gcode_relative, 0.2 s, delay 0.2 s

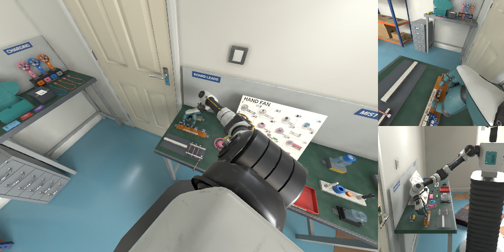R 412 -460 856, -14 47 -87, 95 31 2, 23, tips 15 20 124, 15 73 126, 6 44 74, -10 40 66, -22 39 59. Base. Head -48 52. Camera 42 -62 1540, 41 -45 -79, -74 -67 0

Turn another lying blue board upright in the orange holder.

G91 G1 X-5.0 Y-1.1 Z3.2 A-6.9 B-0.9 C1.0 S23.2
